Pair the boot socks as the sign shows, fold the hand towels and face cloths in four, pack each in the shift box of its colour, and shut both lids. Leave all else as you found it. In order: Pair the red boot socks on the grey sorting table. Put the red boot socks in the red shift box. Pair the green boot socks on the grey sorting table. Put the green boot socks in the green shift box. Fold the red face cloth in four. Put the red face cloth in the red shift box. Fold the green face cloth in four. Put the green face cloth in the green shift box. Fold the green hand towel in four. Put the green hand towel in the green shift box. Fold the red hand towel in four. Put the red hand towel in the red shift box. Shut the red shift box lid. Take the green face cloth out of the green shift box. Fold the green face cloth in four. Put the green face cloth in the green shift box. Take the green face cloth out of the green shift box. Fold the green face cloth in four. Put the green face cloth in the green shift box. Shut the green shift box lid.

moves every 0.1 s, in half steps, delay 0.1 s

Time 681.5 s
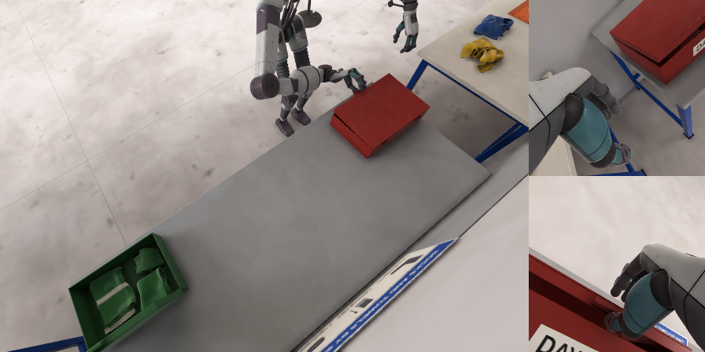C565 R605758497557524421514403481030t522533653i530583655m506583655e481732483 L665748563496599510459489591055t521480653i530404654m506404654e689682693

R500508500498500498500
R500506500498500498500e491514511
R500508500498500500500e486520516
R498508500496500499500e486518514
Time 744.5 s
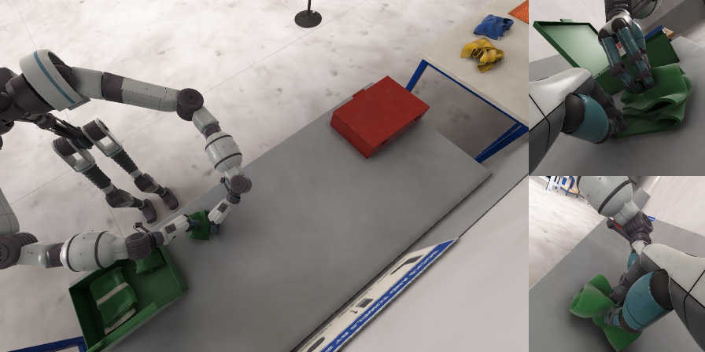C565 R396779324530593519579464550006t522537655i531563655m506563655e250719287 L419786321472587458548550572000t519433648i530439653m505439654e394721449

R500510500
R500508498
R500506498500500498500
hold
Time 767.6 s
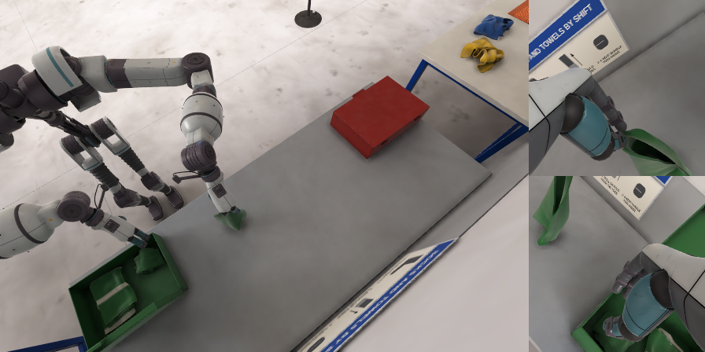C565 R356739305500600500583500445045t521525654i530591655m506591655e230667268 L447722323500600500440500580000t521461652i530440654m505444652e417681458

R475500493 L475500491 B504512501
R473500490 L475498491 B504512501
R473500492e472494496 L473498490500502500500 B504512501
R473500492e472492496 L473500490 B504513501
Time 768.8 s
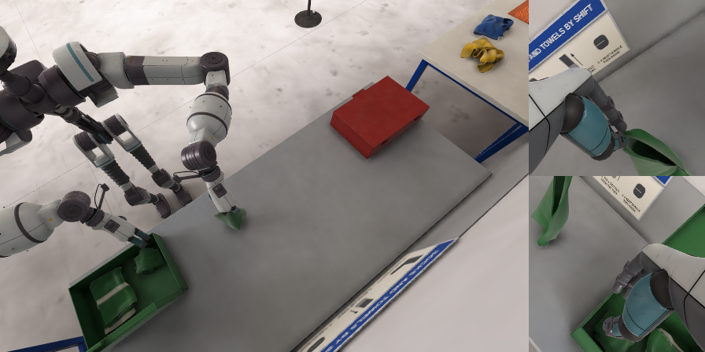C565 R356739306500600500584499445045t521525654i530591655m506591655e229666271 L447722323500600500440500580000t521461652i530440654m505444652e435682459

R465502489500502500500 L467498490 B506516501
R465502489 L465500487502502502500 B506516501
R465500489 L465500487 B505516501
R467500490 L465502487500500500500 B505516501
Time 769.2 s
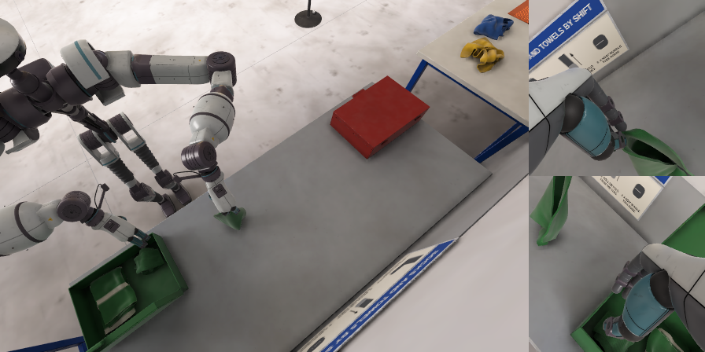C565 R356740305501600500583499445045t521525654i530591655m506591655e228666273 L447722323499600501440499580000t521461652i530440654m505444652e442683458

R465500491e463492505 L463500489 B506517501
R463500489 L463498487 B506517501
R465498487 L467500488 B506517501
R463504489 L465504487 B506517501
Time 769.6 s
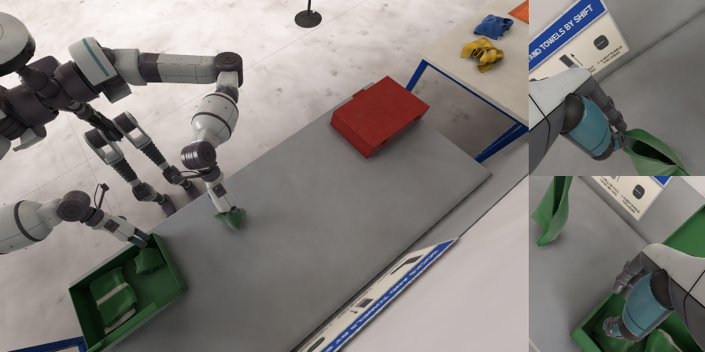C565 R356740305501600500584499445045t521525654i530591655m506591655e227666276 L447722323500600500440500580000t521461652i530440654m505444652e449683457

R463500489 L463500487500502500500 B506517501
R463500489500502502500 L463498487 B505517501
R463500489 L463500487 B505517502
R463500489 L463498487 B506517502
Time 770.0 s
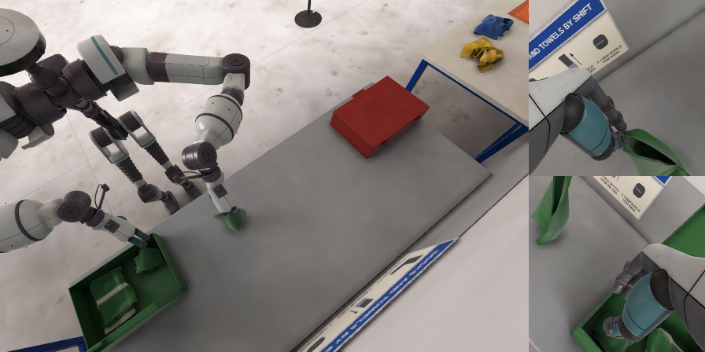C565 R356740306500600500583500445045t521525654i530591655m506591655e226666280 L447722323500600500440500580000t521461652i530440654m505444652e456684456

R463500487e456494510 L465500487e501496480 B506517501
R465500487e458494511 L465500487 B506516501
R465500489e456498510 L463500487 B506516501
R463498489e456500512 L461498487 B506517501
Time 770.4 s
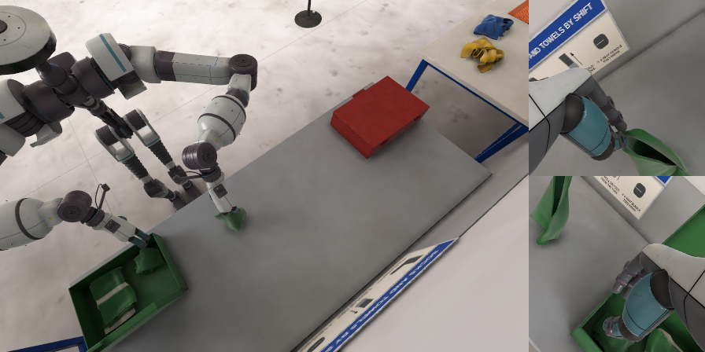C565 R356739305500600500584500445045t521525654i530591655m506591655e224666284 L447722323500600500440500580000t521461652i530440654m505444652e464684454

R463500489e456500514 L463500487 B505517501
R465498489500502500500e457500517 L467496488 B505517501
R465500491e460500515 L465500489500502500500 B506516501
R465502491e460498515 L465502489 B506516501
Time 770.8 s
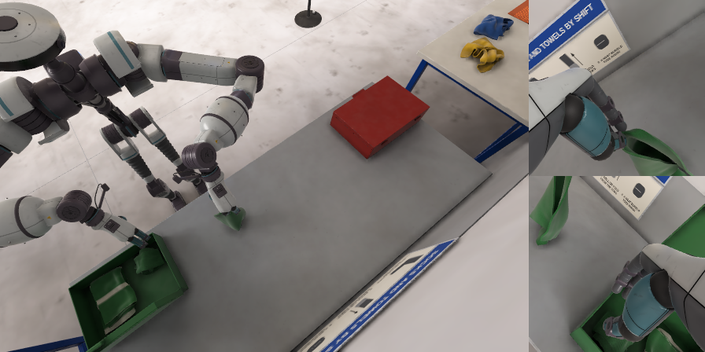C565 R356739305500600499583500445045t521525654i530591655m506591655e223666289 L447722323500600500440500580000t521461652i530440654m505444652e470685452

R465502487e459502517 L465502487 B506516501
R467498488e457504519 L468496486 B505516501
R467502492e463502517 L467502490 B505515501
R467500492 L467500490 B505515502
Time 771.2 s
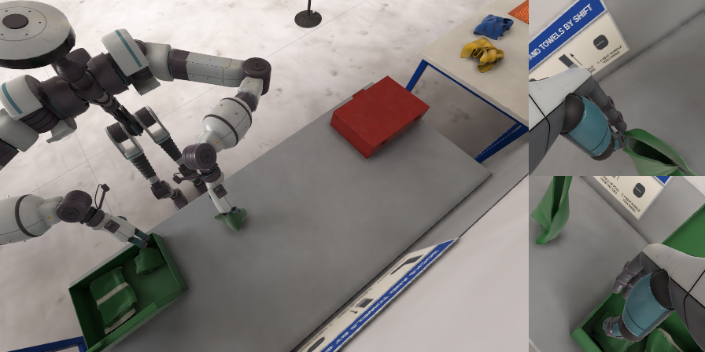C565 R356740305500600500583500445045t521525654i530591655m506591655e221666295 L447722323500600500440500580000t521461652i530440654m505444652e477685450

R467500490 L467500490 B505515501
R469500488 L469500488 B505515501
R469500490 L469500488 B505514501
R469500492 L469500490 B505514501
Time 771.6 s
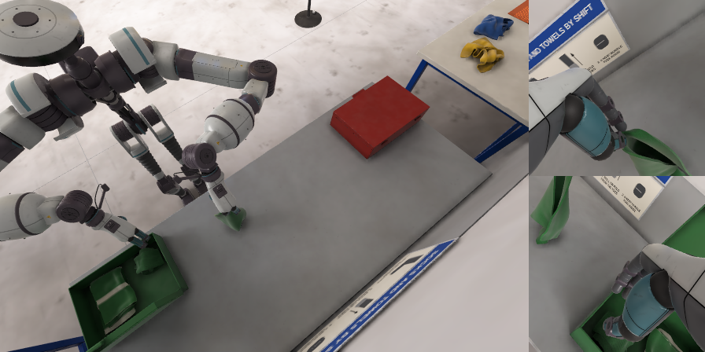C565 R356740305500600500584500445045t521525654i530591655m506591655e220667300 L447722323500600500440500580000t521461652i530440654m505444652e482686447

R469500490 L471500490 B505514501
R471500492 L471500490 B505513501
R473500492500502500500 L473500490 B504513501
R473500492 L473500490500502500500 B504513501
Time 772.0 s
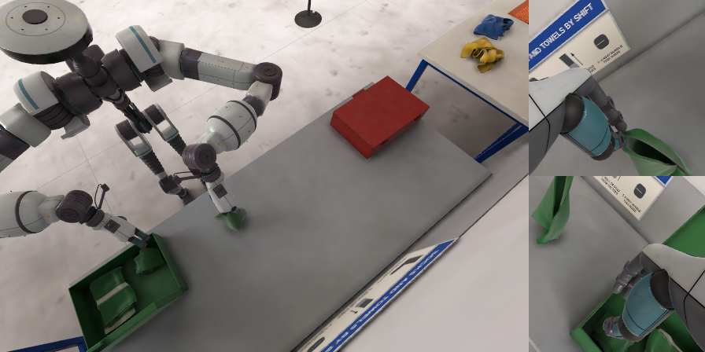C565 R356739305500600500583500445045t521525654i530591655m506591655e219668306 L448722323500600500440500580000t521461652i530440654m505444652e487687444

R473500492 L473500490 B504512501
R475500493 L475500493e496494481 B504511501
R477502493 L477500491 B504511501
R477500493 L477498491 B504511500
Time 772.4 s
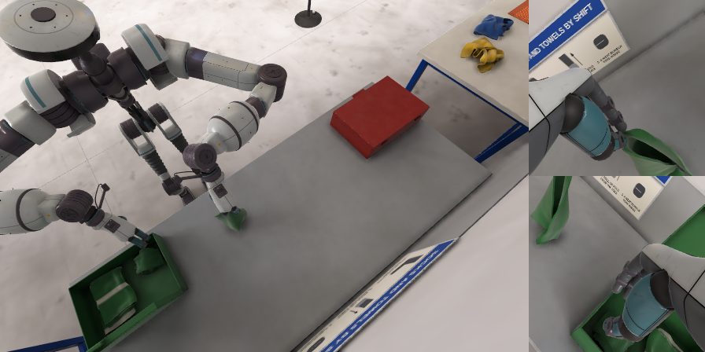C565 R356739305500600500583500445045t521525654i530591655m506591655e219668311 L448722323500600500440500580000t521461652i530440654m505444652e491687442

R479500493 L479500491 B503510500
R481500493 L479500493 B503510501
R479500493 L481500493 B503509501
R481500493 L481500493 B503509501
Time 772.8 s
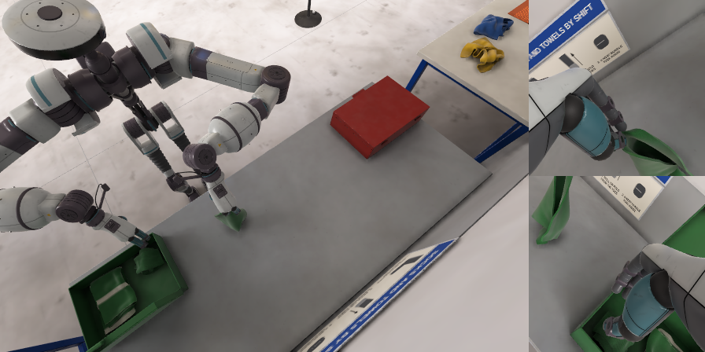C565 R356739305500600500584500445045t521525654i530591655m506591655e219669316 L448722323500600500440500580000t521461652i530440654m505444652e494687440

R483500494 L483500494 B503508500
R483500494 L483500494 B503507500
R484500496 L487500494 B502507500
R486500496 L486500496 B502507501
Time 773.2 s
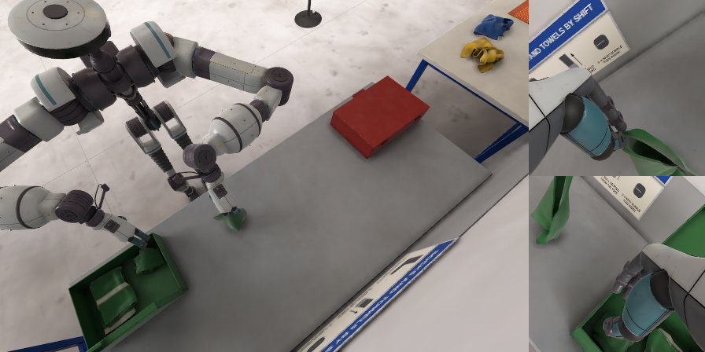C565 R356740305500600500584500445045t521525654i530591655m506591655e219669320 L448722323500600500440500580000t521461652i530440654m505444652e497688438

R488500496 L486500498 B502506501
R490500497 L488500496 B502505501
R490500497 L491500495 B502505500
R490500497 L491500495 B501504500
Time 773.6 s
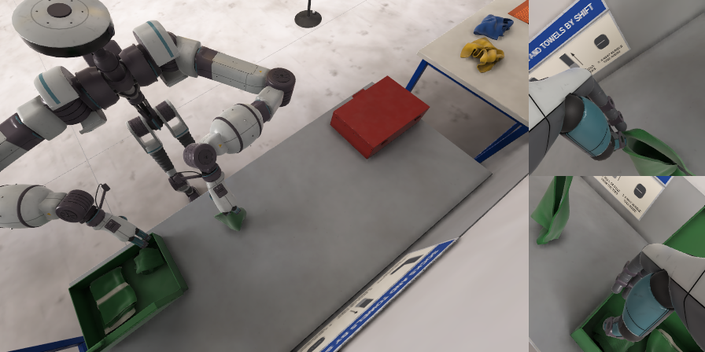C565 R357740305500600500584500445045t521525654i530591655m506591655e219670323 L448722323500600500440500580000t521461652i530440654m505444652e498688437

R490500497 L492500497 B501503500
R492500499 L494500499 B501503500
R494500499 L494498499
B501502500
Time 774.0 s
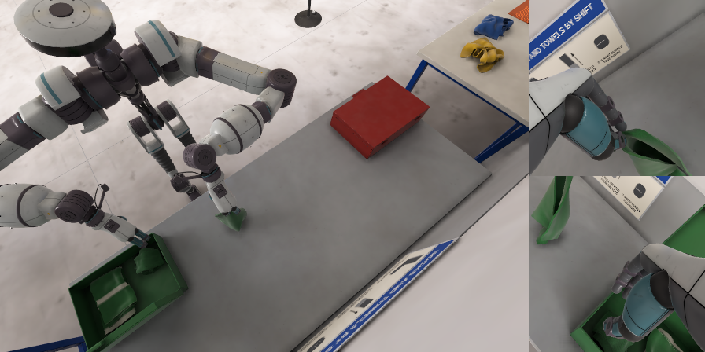C565 R356740305500600500584500445045t521525654i530591655m506591655e219670325 L448722323500600500440500580000t521461652i530440654m505444652e499688436

R498500498
L498500500
L498500500
hold
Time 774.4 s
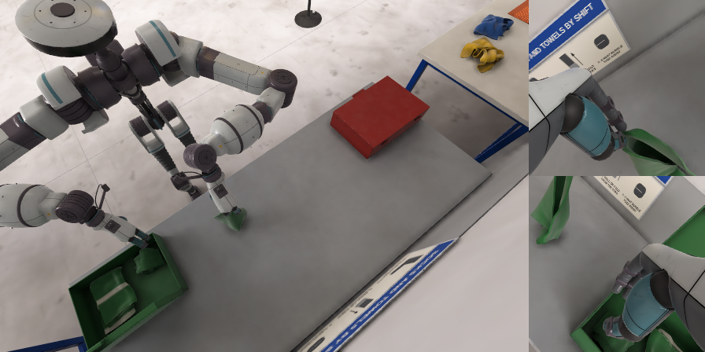C565 R356740305500600500584500445045t521525654i530591655m506591655e219670325 L448722323500600500440500580000t521461652i530440654m505444652e499688436

hold
hold
hold
hold
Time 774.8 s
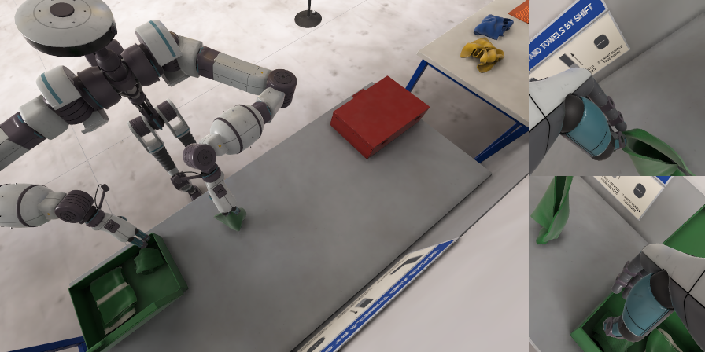C565 R356740305500600500584500445045t521525654i530591655m506591655e219670325 L448722323500600500440500580000t521461652i530440654m505444652e499688436

hold
hold
hold
hold
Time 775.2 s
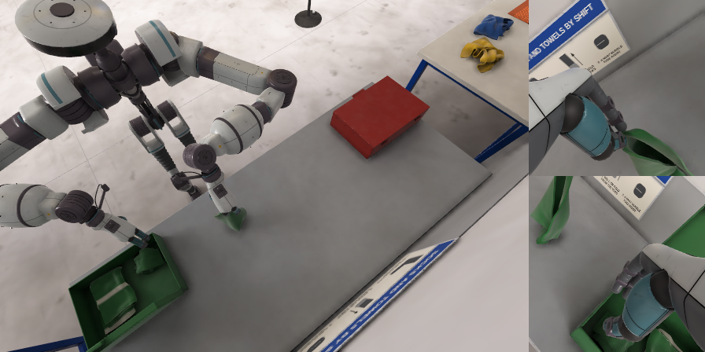C565 R356740305500600500584500445045t521525654i530591655m506591655e219670325 L448722323500600500440500580000t521461652i530440654m505444652e499688436

hold
hold
hold
hold
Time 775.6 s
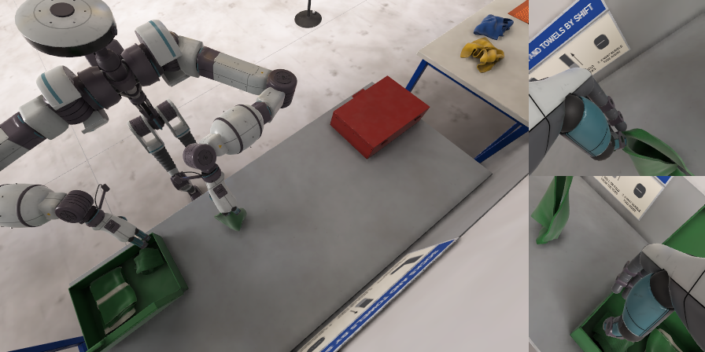C565 R356740305500600500584500445045t521525654i530591655m506591655e219670325 L448722323500600500440500580000t521461652i530440654m505444652e499688436

hold
hold
hold
R506500501500502500500 L505508495
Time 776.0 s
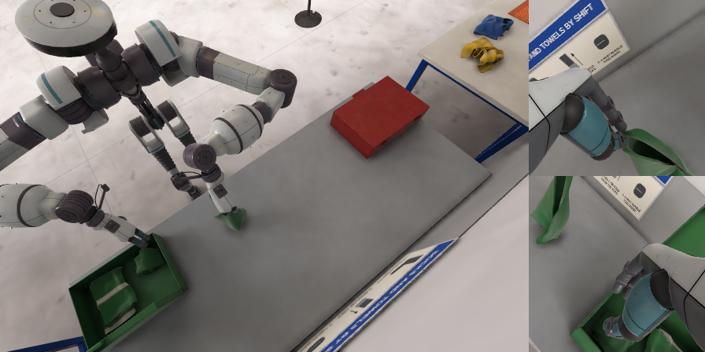C565 R356740305500600500584500445045t521525654i530591655m506591655e219670325 L448722323500600500440500580000t521461652i530440654m505444652e499688436

R512500502500504500500 L512516487500502500500
R520502505500506500500 L518528482500504500500
R526502505500506500500 L523532479500504500500
R528502504500506500500 L525534477500504500500
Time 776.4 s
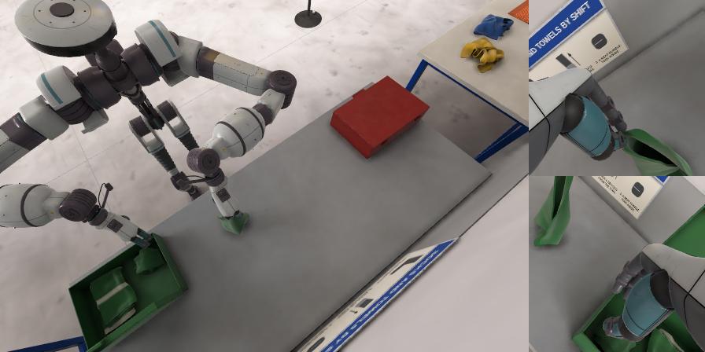C565 R360740306500600500582500442045t521525654i530591655m506591655e223670321 L451727319500600501441499581000t521461652i530440654m505444652e499691436

R528502504500508500500 L525534477498504500500
R526504503500508500500 L527536479498504500500
R526504503500508500500 L529534480498504500500
R526502503500508500500 L529530480498504500500e501506506
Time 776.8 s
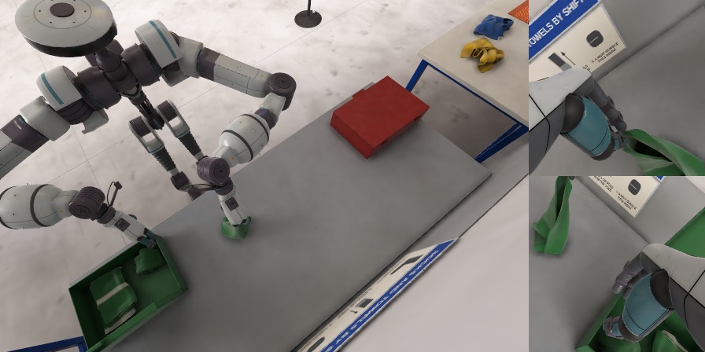C565 R366740306500600500578500437045t521525654i530591655m506591655e230670316 L457735315500600500444500583000t521461652i530440654m505444652e498694437

R526502503500508500500 L529532482500504500500
R526502501500506500500 L531534482500504500500
R526504501500506500500 L531534482498504500500
R526504501500508500500 L533532482498504500500
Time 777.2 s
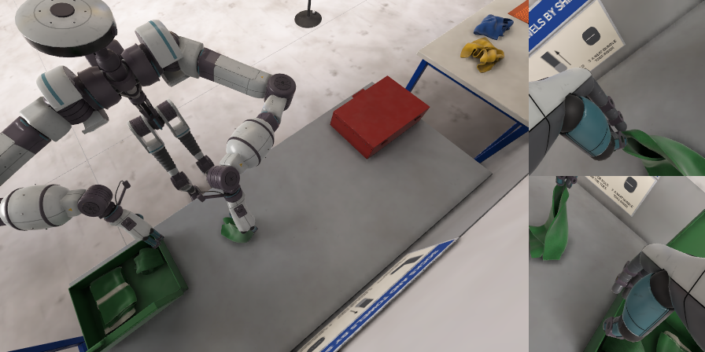C565 R371741307500600500575500433045t521525654i530591655m506591655e237670311 L463742310500600501447500585000t521461652i530440654m505444652e498696438

R526502501500508500500 L532530484498504500500
R524502499498508500500e533494480 L534530484500506500500
R524504499498508500500 L536530487
R524504499500508500500 L536528487498504500500
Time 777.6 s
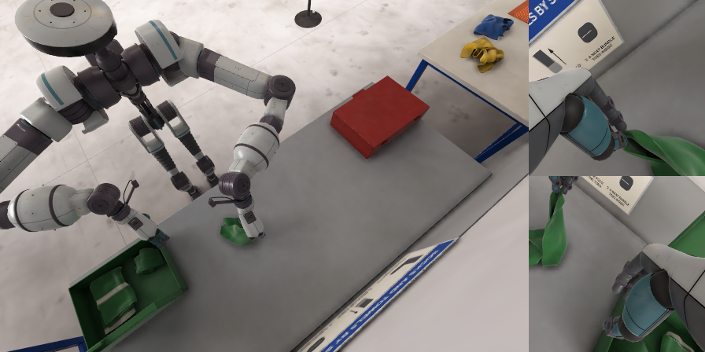C565 R377741307500600500570499429045t521525654i530591655m506591655e244669307 L471748307500600501449499586000t521461652i530440654m505444652e498698438

R524506499500506500500 L536532489498504500500
R523504497500506500500 L538528491498504500500
R524504499500508500500 L540526491500506500500
R524504499500508500500 L539526493500506500500e503502506
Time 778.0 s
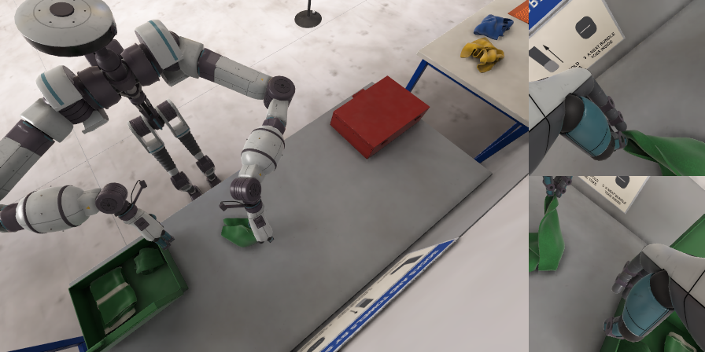C565 R382743307500600500566500425045t521525654i530591655m506591655e251670303 L479755305500600501453499588000t521461652i530440654m505444652e498700439

R526504499500508500500 L539528493498504500500e503502508
R527504497500508500500 L541528495498504500500
R527504497498508500500 L541524497500506500500
R526506499500508500500 L542526500500506500500
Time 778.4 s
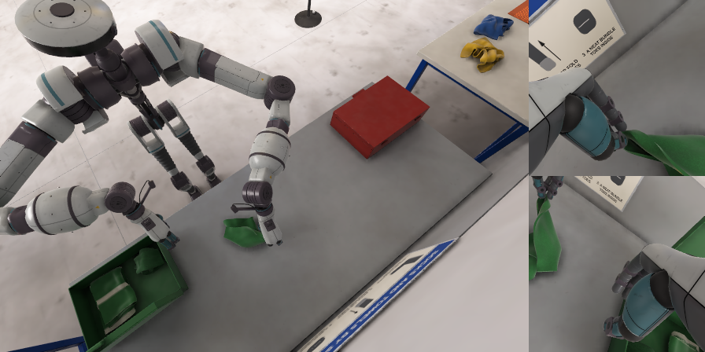C565 R387744306500600500562500421045t521525654i530591655m506591655e259671300 L487760304500600501456500590000t521461652i530440654m505444652e498701441

R528506500500508500500 L542526500498506500500
R528508500500510500500e542498485 L542524502498506500500
R526508499500510502500 L544522504500508500500
R526508499500508500500 L544520504500508500500
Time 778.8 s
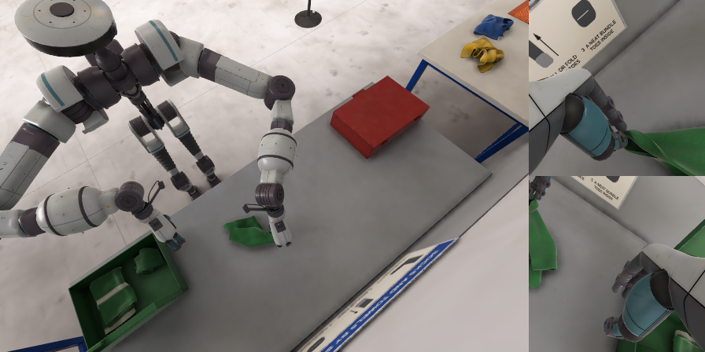C565 R393745306500600500556500417045t521525654i530591655m506591655e267671297 L497765304500600500461500592000t521461652i530440654m505444652e498702442

R526510499500508500500 L542522505500506500500
R526510499498508500500 L541520507500506500500
R526508499498508500500 L543518510500506500500
R524508499500506500500 L539518509498506500500e505498509
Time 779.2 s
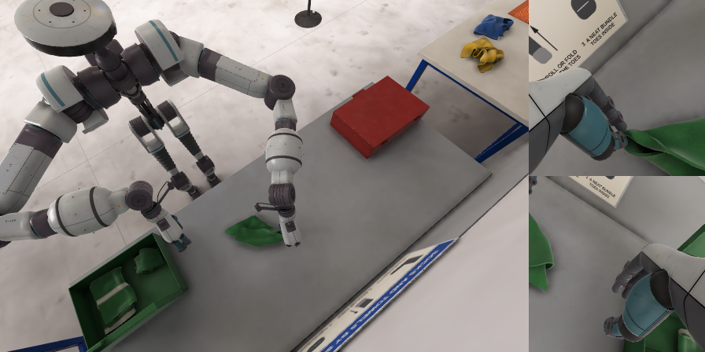C565 R399747306500600500551500414045t521525654i530591655m506591655e275673294 L506770305500600501465499594000t522461652i530440654m505444652e498703444

R522506499500506500500 L535514509498506500500
R514506498 L527508508
R510504499500504500500 L518504504500502500500
R504502501500502500500
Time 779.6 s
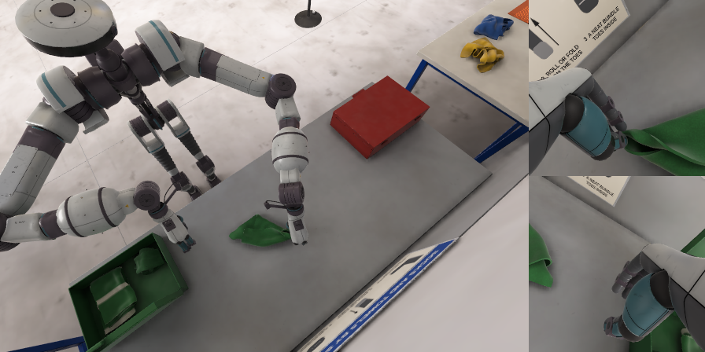C565 R403748306500600500548500412045t521525654i530591655m506591655e280674293 L512772307500600500468500595000t522461652i530440654m505444652e499703445

L502502500
hold
hold
R517502506502496502500e517494496 L498498502
R535504513504490503500e535494495 L496496501500502500500
